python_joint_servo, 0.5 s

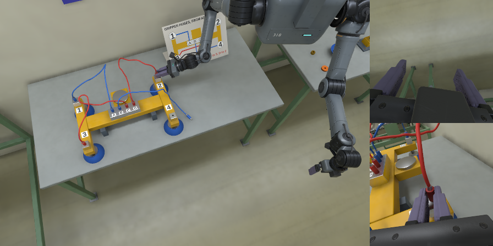R joints -62 13 14 114 60 -30 -134, 32 -634 169, 11 -92 -39, -99 -11 0, 14. L joints 35 -4 -7 64 4 -100 3, 618 178 179, 0 0 -100, 0 -100 0, 94. Torso joints 575. Base. Camera 911 -497 1335, -43 1 -90, 1 100 1
right.servo_j([-1.088, 0.225, 0.249, 1.991, 1.054, -0.530, -2.342])
right.gripper.move(0.014)
left.servo_j([0.610, -0.067, -0.117, 1.125, 0.075, -1.739, 0.060])
left.gripper.move(0.094)
torso.move(0.575)
base.move(0.000, 0.000, 0.000)

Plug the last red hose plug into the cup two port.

right.servo_j([-1.031, 0.199, 0.211, 1.920, 1.123, -0.431, -2.376])
right.gripper.move(0.000)
left.servo_j([0.610, -0.067, -0.117, 1.124, 0.075, -1.737, 0.060])
